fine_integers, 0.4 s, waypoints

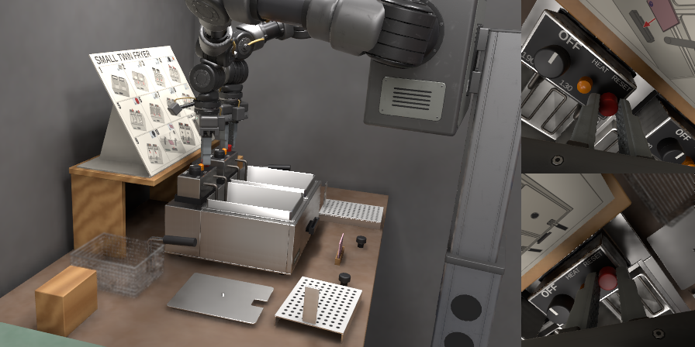R 579 -127 1001, 0 0 -100, -28 -96 0, 20. L 555 46 1001, -1 0 -100, 59 -81 0, 20. Base. Camera -103 1234 1378, 37 -88 -29, -91 -41 6
57920,-12735,100115,-31088,4472,35,2000,55457,4597,100148,29863,9725,-145,2016,0,0,0

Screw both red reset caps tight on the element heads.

58051,-12661,100085,-24995,18987,20,1536,55534,4674,100119,30955,-5057,-3,1538,-6,0,-1
